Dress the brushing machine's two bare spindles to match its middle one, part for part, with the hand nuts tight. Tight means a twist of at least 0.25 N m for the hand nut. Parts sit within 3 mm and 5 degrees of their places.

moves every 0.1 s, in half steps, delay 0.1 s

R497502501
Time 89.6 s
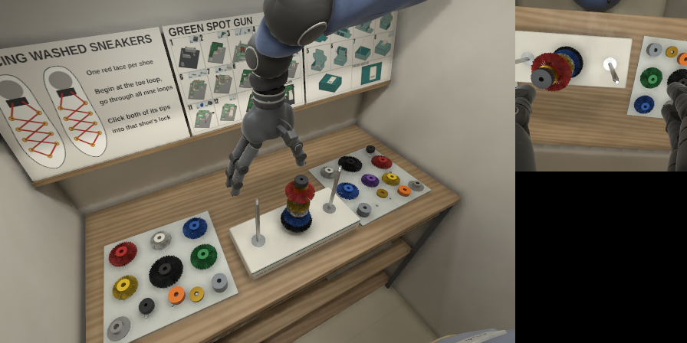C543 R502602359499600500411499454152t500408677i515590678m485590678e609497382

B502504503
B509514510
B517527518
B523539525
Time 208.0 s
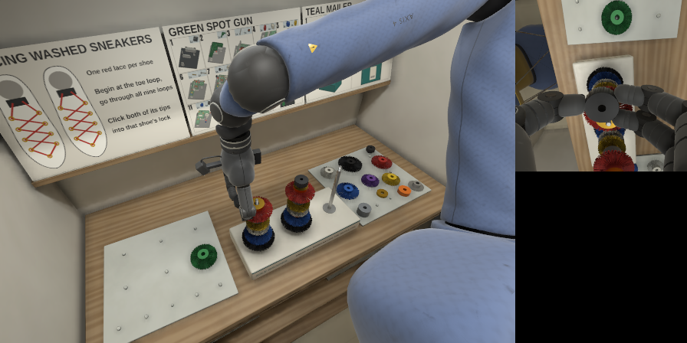C543 R488619352499600500469500595027t500473658i515523660m485523660e595516378

R563490535
R544498525
R523502513
hold
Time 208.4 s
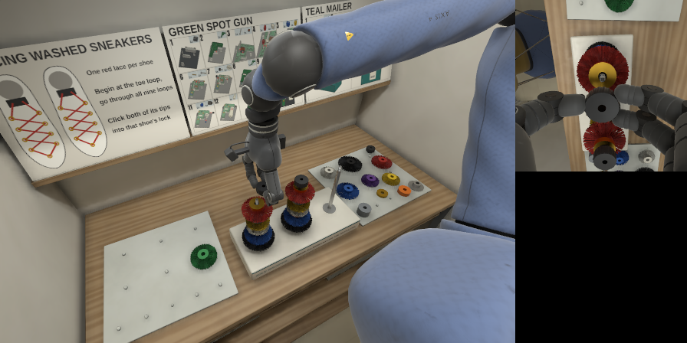C543 R500617359499600499463500593027t500473658i515523660m485523660e610518377

hold
hold
hold
hold
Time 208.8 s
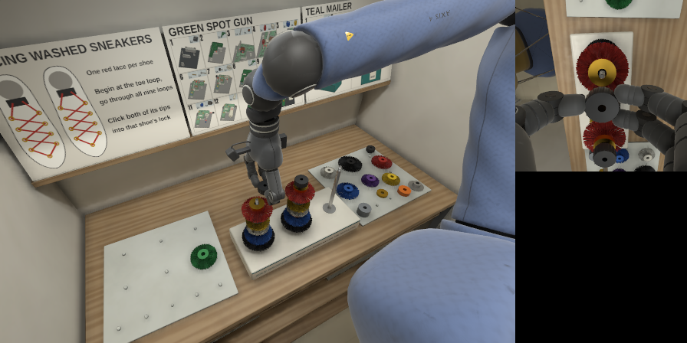C543 R500617359500600500463500593027t500473658i515523660m485523660e611518377

R498502499
R497502498
hold
hold
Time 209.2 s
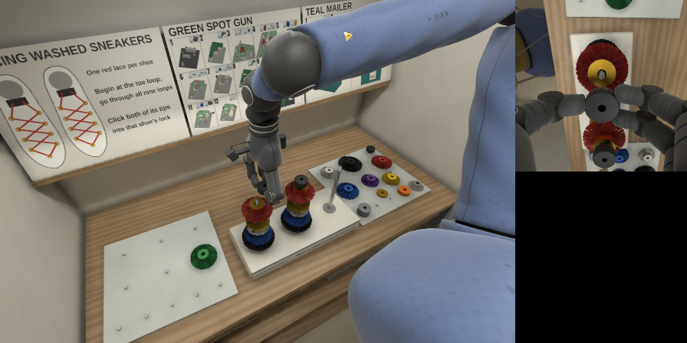C543 R500617359500600500463500593027t500473658i515523660m485523660e610518377

hold
R488504493503500499500
R478508490
R475510488
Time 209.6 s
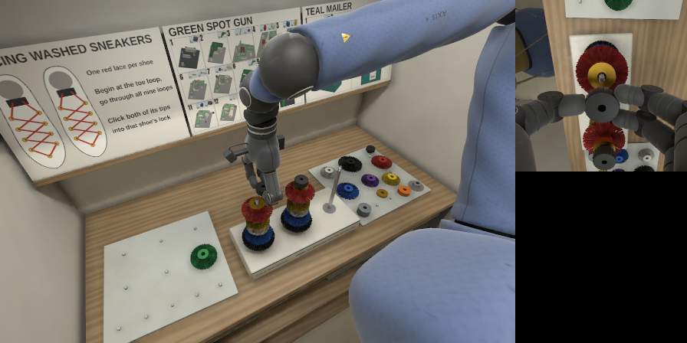C543 R498618358500600501463499593027t500473658i515523660m485523660e609517377

R482510492
R489510496
R493510496
R498508496
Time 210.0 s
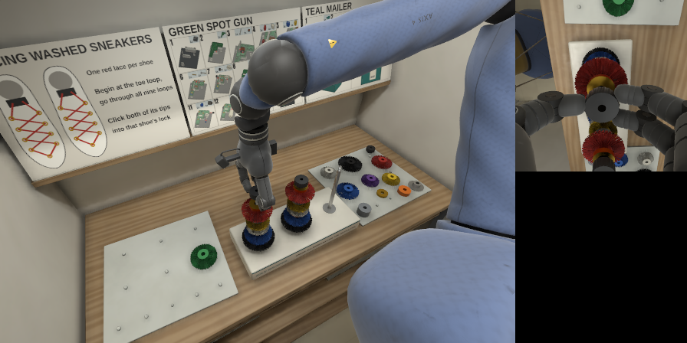C543 R495620357501600501463499593027t500473658i515523660m485523660e604517378

R499506497
R500508500
R500510500
R500510500e495498497
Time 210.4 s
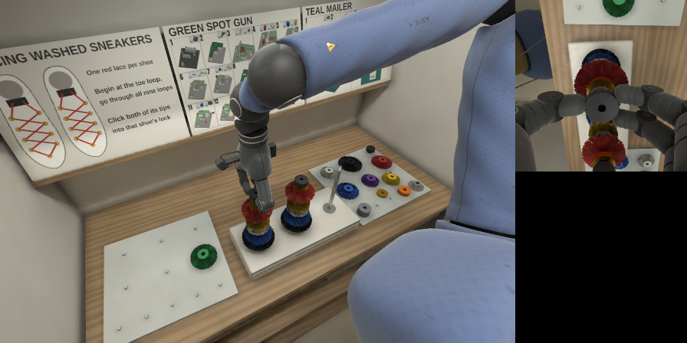C543 R494622357500600501463499593027t500473658i515523660m485523660e603518379

R499510497
R499510497
R500510500
R500508500
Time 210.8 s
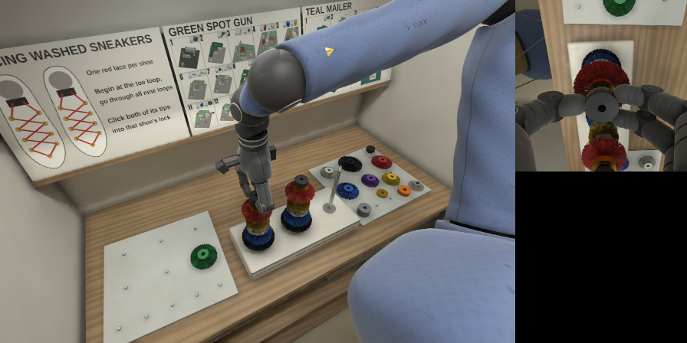C543 R494624357500600501463499593027t500473658i515523660m485523660e603518379

R498506499
hold
hold
R498504499501540498500
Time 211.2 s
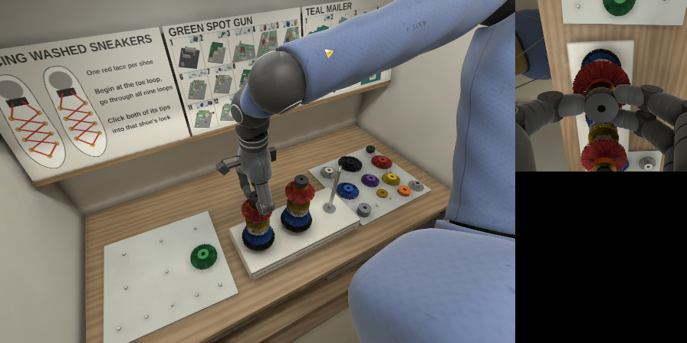C543 R494624357500600501463499593027t500473658i515523660m485523660e603518379

R498504499501578498500e493506508
R498504499502594501500
R498502499502596501500e499508511
R498502499500596500500
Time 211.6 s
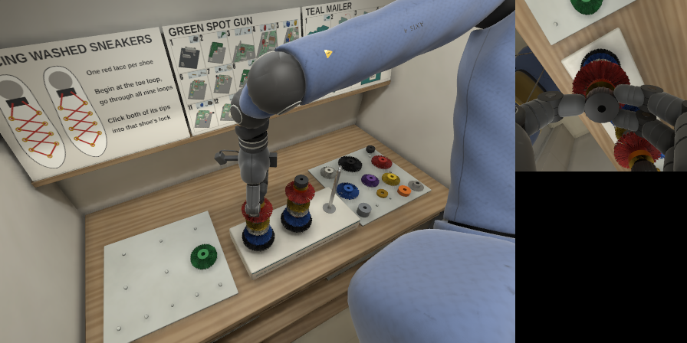C543 R494624357500600501517499598027t500473658i515523659m485523660e602520381

R498504499502596501500e497508510
R500504500502596501500
R499502497502594501500e495508509
R499504497500594500500
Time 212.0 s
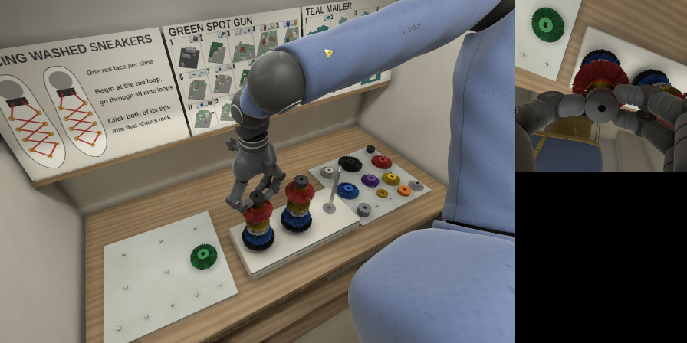C543 R494624357500600501578499563027t500473658i515523660m485523660e602521383

R499504497500596500500e493508508
R499502497501596498500
R499502497503594499500
R499504497502594501500e496508507
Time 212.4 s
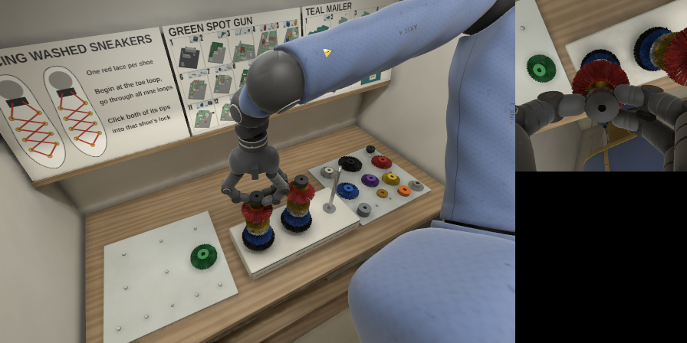C543 R494624357501600501600499497027t500473658i515523660m485523660e601523385

R499504497502596501500
R499502497503596499500e494506506
R499502497503596499500
R499504497502594501500e493508508
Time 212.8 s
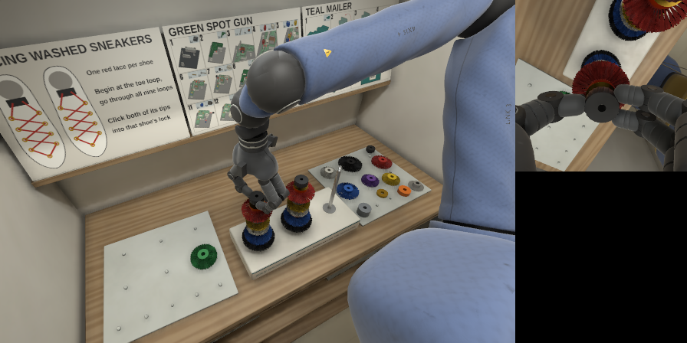C543 R495624357501600501573500432027t500473658i515523660m485523660e600525387

R499504497500594500500
R498502496500596500500e494506506
R498504496502596501500
R498504496503594499500e495500502
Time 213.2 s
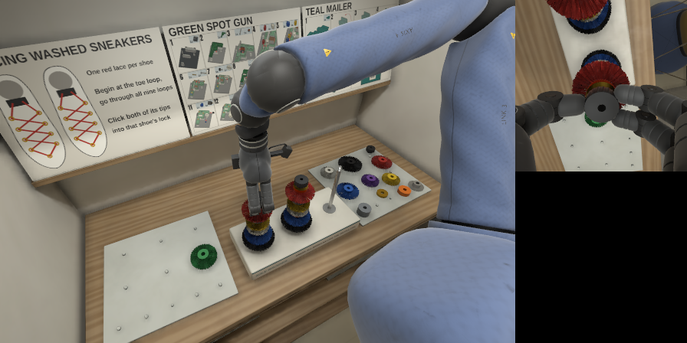C543 R495624357500600501511500401027t500473658i515523659m485522660e600527389

R498502496501592498500e499480481
R498502496502592501500e502480480
R498504496502592501500
R498504499502594501500e495504504
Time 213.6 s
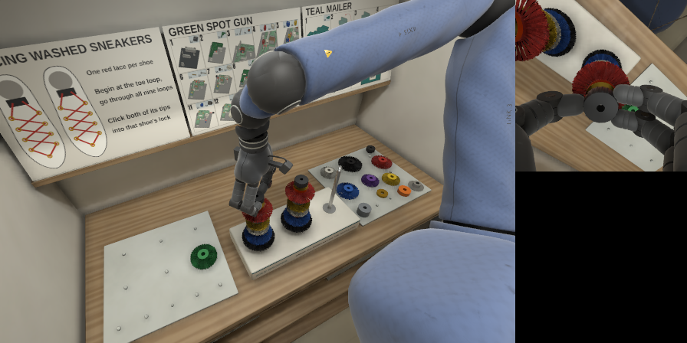C543 R495624357500600501445501417027t500472658i515522659m485522660e601525387

R498502499500596500500
R497502498500596500500e493508508
R498504499500594500500
R498504499503594499500e494506506
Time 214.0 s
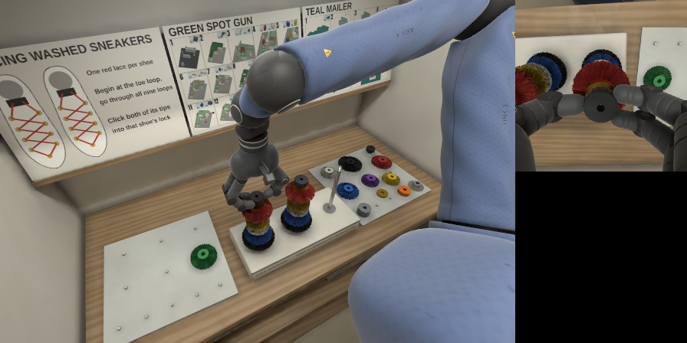C543 R495624357501600501404501473027t500472658i515522659m485522660e600527388

R498504499503596499500
R497502498502596501500e494506506
R498504499502594501500
R499504497500566500500
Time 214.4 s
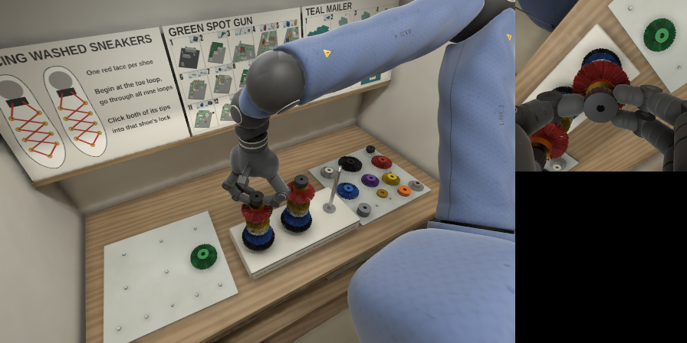C543 R495624357500600501410500543027t500472658i515522659m485522660e599528390

R498502499500528500500
hold
hold
Rt500506498i500497499m500496499e502488488
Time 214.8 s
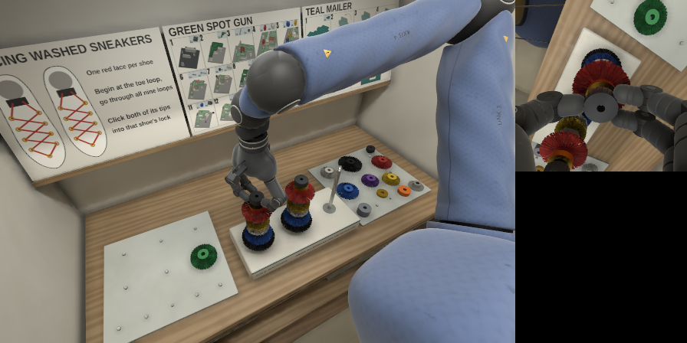C543 R495625357500600501421500561027t500472658i515522659m485522660e599529391

R498500499500498500500t500501500i500499500m500499500e505478480
R499500497500488500500t500499500i500501500m500501500e506474473
R498500499500472500500t500498500i500502500m500502500
R498502499500444500500t500497500i500503500m500504500e502488488
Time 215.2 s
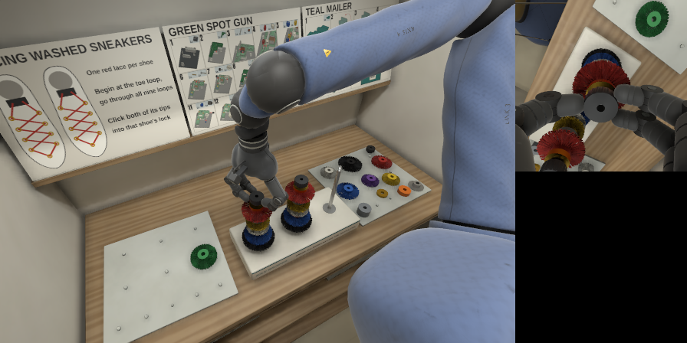C543 R495624357501600501417500555030t500471659i515523660m485523660e600525387

R498502499498420499500t500496501i500506500m500506500
R501500498498408499500t500496500m500506499e503490490
R500500500498406499500t500498499
R499500497500406500500t500501499m500502500e504490489
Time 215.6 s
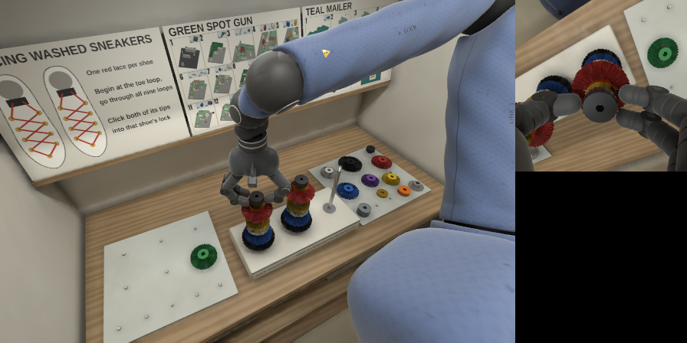C543 R494624357501600501400501499040t500467659i515529660m485529660e601523385

R499502497500406500500
R501500498498406499500e504490489
R500500500498406499500
R498500499498406499500e503490490
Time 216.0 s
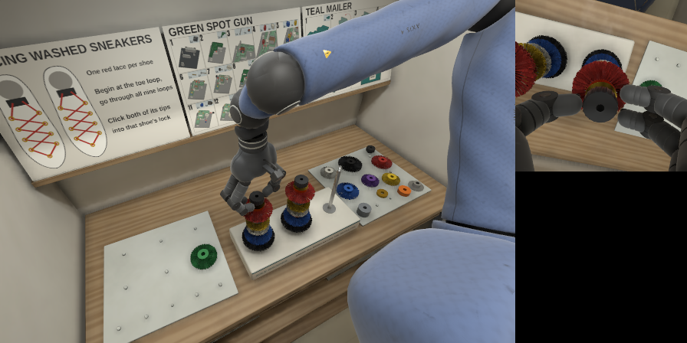C543 R494624357501600501425501434040t500468658i515529660m485530660e601521383

R498502499498406499500
R501502498500406500500e502490488
R501502498500406500500
R499500497498408499500e501502503
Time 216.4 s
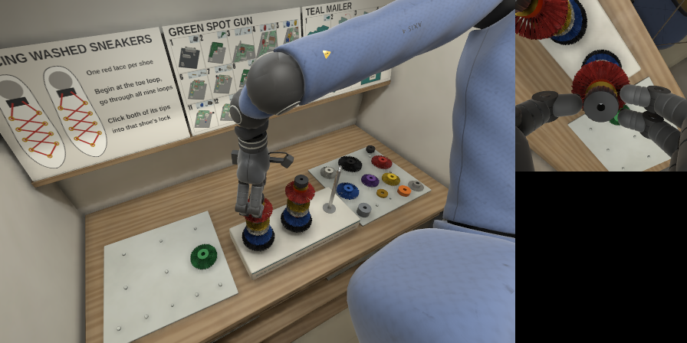C543 R495625357501600501487501401039t500468658i515529660m485530660e602520381

R498500499498410499500
R500500500500408500500
R501500498500406500500e503490490
R499500497498406499500
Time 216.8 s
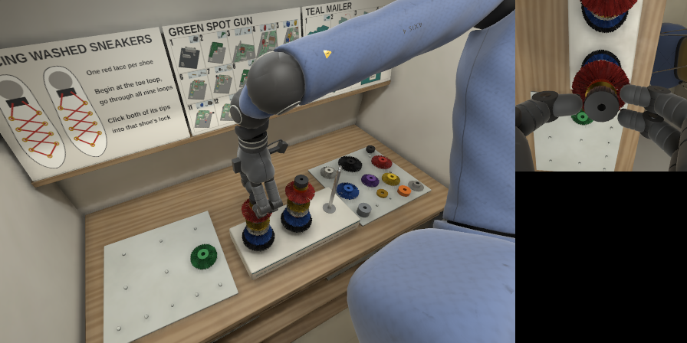C543 R495624357501600501553501415039t500468658i515529660m485530660e602520381

R498500499498406499500e501490489
R500502500498406499500
R501502498500406500500e502490488
R498500499500406500500
